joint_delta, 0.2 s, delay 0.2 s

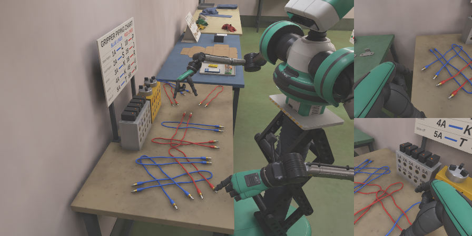R joints -10 50 16 110 77 -63 11, 432 -324 183, -1 50 -87, 100 3 1, 72, tips 15 -12 123, 15 105 124, 6 44 74, -10 40 66, -21 39 60. L joints -11 50 16 110 76 -62 12, 432 332 176, 0 -51 -86, -100 2 -1, 72, tips 15 12 123, 15 -106 124, 6 -43 75, -10 -40 66, -22 -39 60. Torso joints 390. Base. Camera 745 893 818, -18 -83 -53, -98 22 0

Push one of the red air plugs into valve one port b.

R496499504503501500500500t500500500i500500500m500500500r500500500l501500500 L495499505504500500500499t500500500i500500500m500500500r500500500l500500500 B515418424
